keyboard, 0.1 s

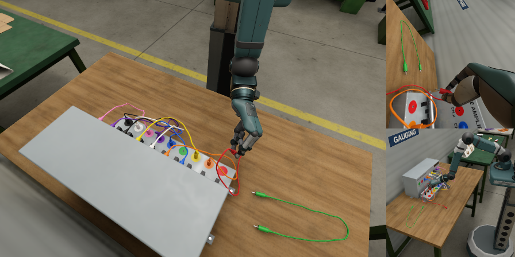R 114 463 230, -36 79 -49, 35 -37 -86, 2, tips 16 34 124, 16 58 126, 7 45 64. Camera 1447, -1 83 55, 100 1 0

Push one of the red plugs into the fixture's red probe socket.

> a6 f5 s4 q1 j4 x2
